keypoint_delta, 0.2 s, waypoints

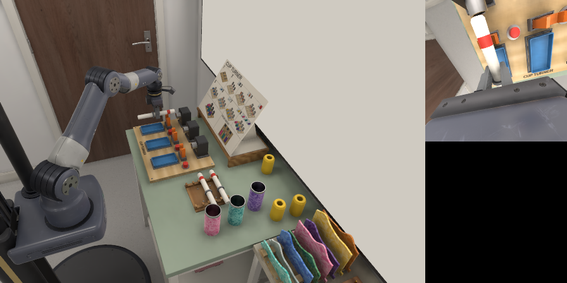R -240 871 1219, 1 100 0, 37 0 -93, 20. Base. Camera 977, 3 65 76, 100 -5 0

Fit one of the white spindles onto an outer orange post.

R501506500507500484493500518 B500500500
